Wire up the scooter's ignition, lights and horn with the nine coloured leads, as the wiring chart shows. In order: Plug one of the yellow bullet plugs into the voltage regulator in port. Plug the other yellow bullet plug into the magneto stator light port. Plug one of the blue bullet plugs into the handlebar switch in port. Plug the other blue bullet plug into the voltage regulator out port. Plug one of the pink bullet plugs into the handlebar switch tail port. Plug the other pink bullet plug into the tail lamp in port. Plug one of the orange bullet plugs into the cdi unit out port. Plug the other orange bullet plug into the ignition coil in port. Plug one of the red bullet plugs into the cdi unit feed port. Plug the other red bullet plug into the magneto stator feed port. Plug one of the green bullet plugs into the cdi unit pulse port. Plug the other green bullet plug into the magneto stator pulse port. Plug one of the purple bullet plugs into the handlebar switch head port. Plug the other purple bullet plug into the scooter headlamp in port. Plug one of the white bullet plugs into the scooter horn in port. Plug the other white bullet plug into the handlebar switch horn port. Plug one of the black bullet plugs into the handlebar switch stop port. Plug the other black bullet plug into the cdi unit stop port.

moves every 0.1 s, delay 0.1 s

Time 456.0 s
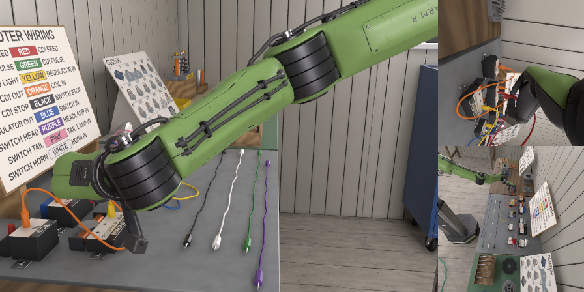C517 R450565401496544590400491500001t517535606i518557608m506545563r490543556e529516401

R495520514503494494500t501507496i501493496r500501499
R499523505500492498500t501506497i501494497m500501500
R501520501498493499500t501503498i501496498
R500515500498495500500
R500508500499497500500t501504499i501495498r500500501
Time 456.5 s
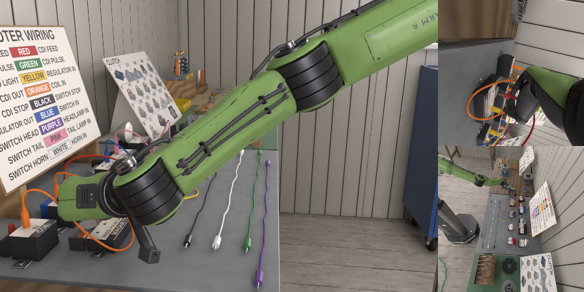C517 R448575406490542590401500489001t517535606i519557608m506545563r490543556e531520403

hold
hold
hold
hold
hold
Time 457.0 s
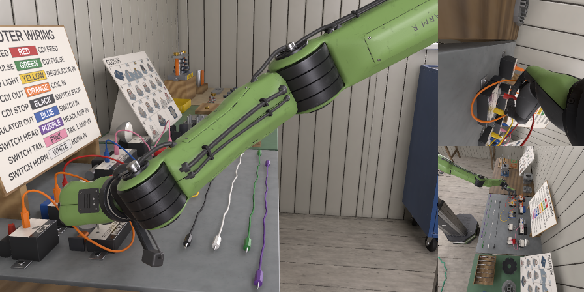C517 R448576406488543590401500487002t517534606i519556608m506545563r490543556e532520404

hold
R500500500498500503500
R500501499497500504500
R500502500498499503500
R500502500499498501500
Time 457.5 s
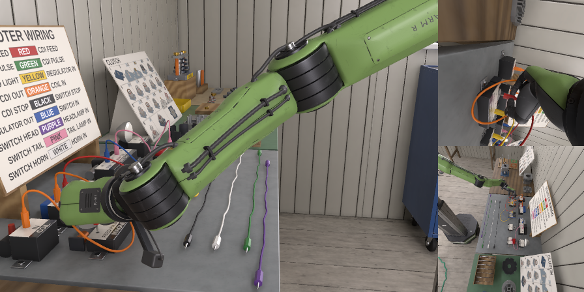C517 R448577406487545588401496487002t517534606i519556608m506545563r490543556e532520404

R500503500500497501500
R501504500500497500500
hold
hold
hold
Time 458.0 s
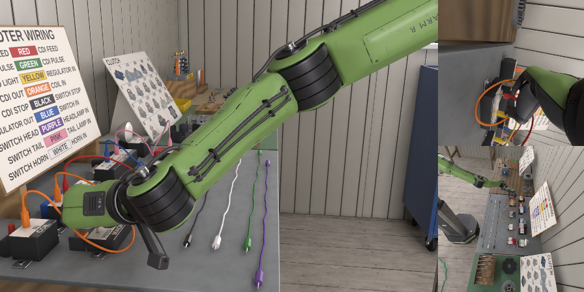C517 R448578406483545588402495483002t517534606i519556608m506545563r490543556e532520406

R500503500500498500500t501506498i501494497
R500505500500496500500
R501506500500495500500t501507497
R501506501500495500500t501508497i501492496r500500499
R500504501500498500500t502509496i502491495
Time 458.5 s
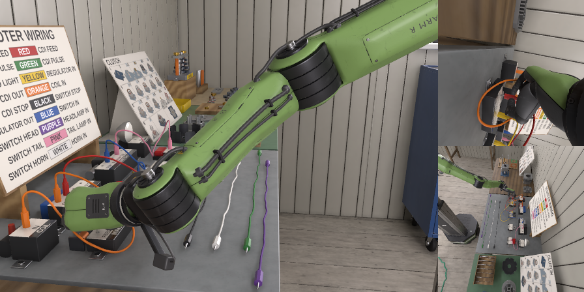C517 R448580405478545587403495478001t517535606i518557608m506545563r490543556e532520408

R500500500500501500500t502510496i502490495
R500500500500502500500t502511495i502489494
Rt502512494i502488493
hold
hold
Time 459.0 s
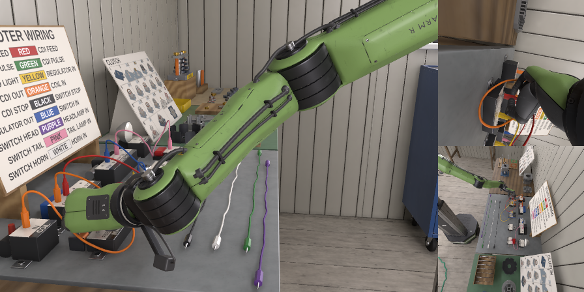C517 R448580406478545587403495478001t516535606i519556608m506545563r490543556e532520408

hold
hold
Rt502511494i501489493m500499501r500499501
Rt502505497i500495496m500499505r500498504
Rt501498500i497502499m500500507r500500507
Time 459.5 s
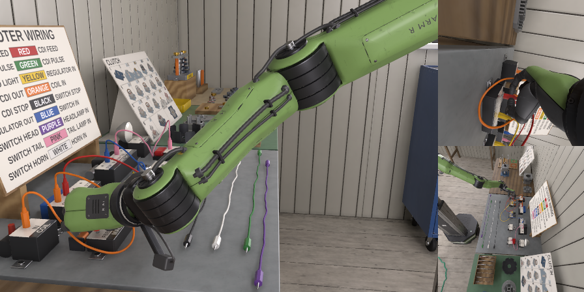C517 R447580406478545587403495478001t517535606i524557609m506545564r490543556e532520408

Rt500495501i495506499m500499509r500498508
Ri498507500r500498506
Ri498505500
Rt500499500i499501500m500500501
Rt500500499
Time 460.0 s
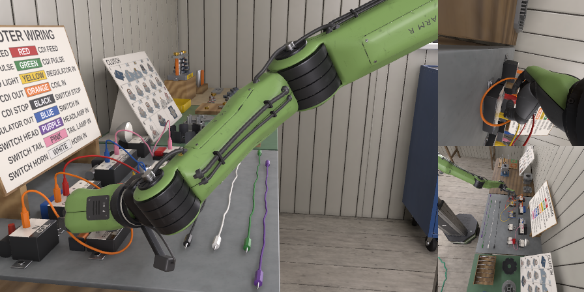C517 R448580406478545587403495478008t517530607i518564608m506543574r490540566e532520409

hold
hold
R499498501501502499500
R499498501501503498500t500504500i500496500
R500499500501502498500t500505500i500495500
Ri500495500
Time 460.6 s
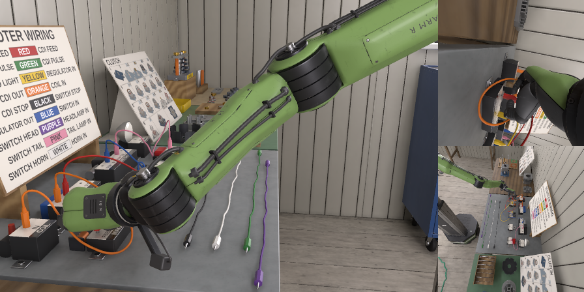C517 R447579406482545588402497481005t517532606i518561608m506543574r490540566e532520407

Rt500498500i500495500
Ri501495500
Rt501505497i501494496m500500499r500500499
Rt502515493i503488492m500500497r500500497
Rt503521489i504484488
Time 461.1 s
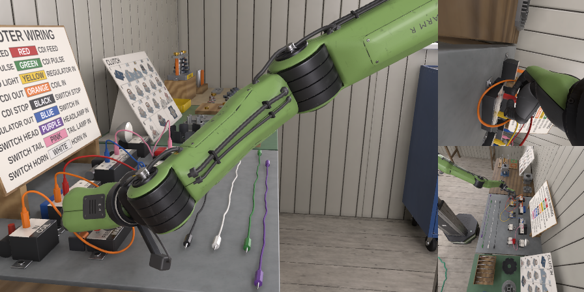C517 R447579406482544588402498481001t517533606i519556607m506543573r490540565e532520407

Ri503484490m500500497r500500497
R501502501500499500500m500500497r500500497
R501504502500497500500m500500497
R501507502500495500500i503483488m500500497r500500497
R502509501500494500500
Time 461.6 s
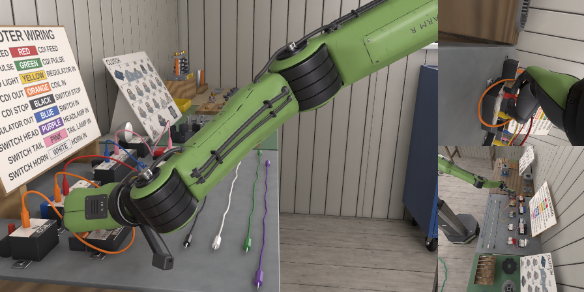C517 R447580406479544587402497478000t517535605i519556607m506544568r490540560e532520407

R502511501500491500500t503518490m500500497r500501497
R502512502500488499500
R502512502500489498500
R501510502500492498500i504482489m500501498r500501499
R501510502499495498500
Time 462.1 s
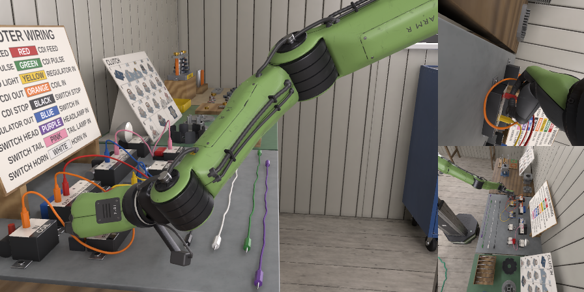C517 R447582406465544583407497462000t516536605i519556607m507544565r490541557e532517414

hold
Rm500501499r500502499
hold
hold
R499506502500503499500
R498503502501507499500
